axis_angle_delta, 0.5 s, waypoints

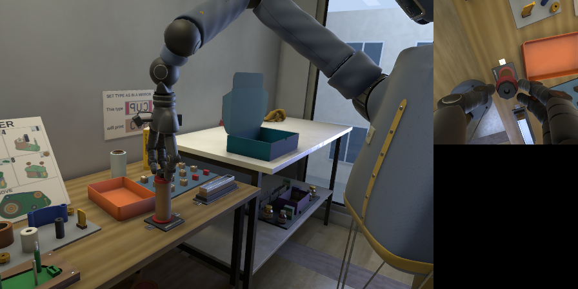R 698 1 160, 0 1 -100, 63 -77 0, 43, tips 0 -32 176, 15 33 178, -15 34 178. Camera 460 765 438, 12 -96 -25, -99 -14 5

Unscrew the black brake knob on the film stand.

position: 0.2 0.2 0.0; rotation: 0.00 0.01 -1.00 57.2; gripper: 4.4; thumb: 0.0 -0.2 0.0; index: 0.0 0.0 0.0; middle: 0.0 -0.1 -0.1
